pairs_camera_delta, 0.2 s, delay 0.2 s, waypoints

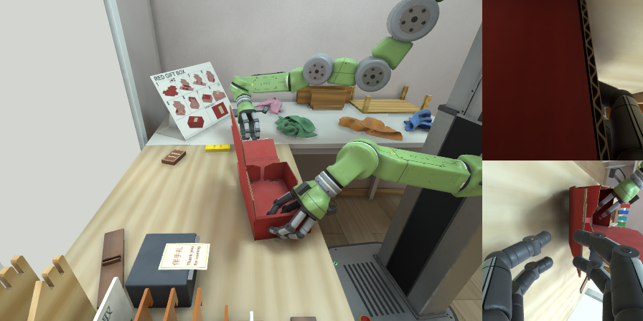R 38 -80 887, 16 89 -42, 9 -44 -89, 25, tips 18 -21 146, 18 21 147, -18 21 147, -18 -21 146. L 85 166 596, -69 68 24, 20 50 -85, 5, tips 18 12 145, 18 -9 142, -18 -8 145, -18 12 144. Base. Camera 1258, -1 -86 -51

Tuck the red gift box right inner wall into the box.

R: position x=+12 y=+43 z=-12 rotation rx=-6.1 ry=+1.4 rz=-0.5 grip=-1 thumb thumb_x=+1 thumb_y=+0 thumb_z=+0 index index_x=+0 index_y=+0 index_z=+0 middle middle_x=+0 middle_y=+0 middle_z=+0 ring ring_x=+0 ring_y=+0 ring_z=+0 | L: position x=+1 y=+5 z=+4 rotation rx=-2.4 ry=+0.6 rz=-0.3 grip=-5 thumb thumb_x=+0 thumb_y=-8 thumb_z=-4 index index_x=+1 index_y=+9 index_z=-4 middle middle_x=+1 middle_y=+15 middle_z=-8 ring ring_x=+1 ring_y=-18 ring_z=-9 | base forward=+0 left=+0 turn_left=+0.0
